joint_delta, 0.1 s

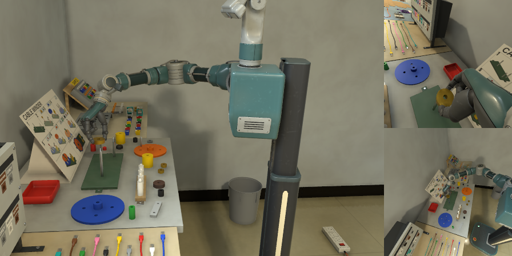R joints 85 38 -90 81 113 -52 -12, 592 -24 982, -26 22 -94, 62 78 1, 23, tips 15 20 124, 16 70 125, 6 45 63, -10 43 56, -22 42 51. Torso joints 708. Base. Camera 134 1171 1456, 8 -94 -32, -99 -10 3

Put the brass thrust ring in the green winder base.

R487479508484510485463485t502517497i502484496m500500500r500500500l501499500 B500500500
